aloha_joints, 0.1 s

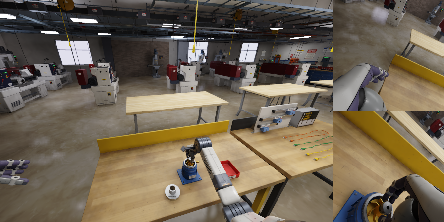R joints 19 30 19 80 21 -72 -1, 566 -554 1014, -1 -1 -100, 93 -37 -1, 29, tips 15 24 124, 24 69 125, 6 69 125, -10 40 66, -22 40 58. L joints 43 18 -3 107 48 -92 60, 612 144 1314, 9 -81 -58, -97 -20 14, 96, tips 15 12 123, 21 -106 124, 4 -106 125, -13 -107 122, -28 -104 102. Torso joints 897. Base. Camera 125 -53 1643, 75 -53 -40, -57 -82 0
[0.745, 0.306, -0.056, 1.861, 0.844, -1.614, 1.051, 1.00, 0.015, 0.012, 0.123, 0.021, -0.106, 0.124, 0.004, -0.106, 0.125, -0.013, -0.107, 0.122, -0.028, -0.104, 0.102, 0.331, 0.527, 0.331, 1.394, 0.368, -1.249, -0.016, 0.31, 0.015, 0.024, 0.124, 0.024, 0.069, 0.125, 0.006, 0.069, 0.125, -0.010, 0.040, 0.066, -0.022, 0.040, 0.058, 0.897, 0.000, 0.000, 0.000]

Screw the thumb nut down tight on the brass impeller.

[0.745, 0.306, -0.056, 1.859, 0.843, -1.613, 1.050, 1.00, 0.015, 0.012, 0.123, 0.021, -0.106, 0.124, 0.004, -0.106, 0.125, -0.013, -0.107, 0.122, -0.028, -0.104, 0.102, 0.370, 0.654, 0.291, 1.223, 0.808, -1.251, -0.581, 0.31, 0.015, 0.024, 0.124, 0.024, 0.069, 0.125, 0.006, 0.069, 0.125, -0.010, 0.040, 0.066, -0.022, 0.039, 0.059, 0.897, 0.000, 0.000, 0.000]
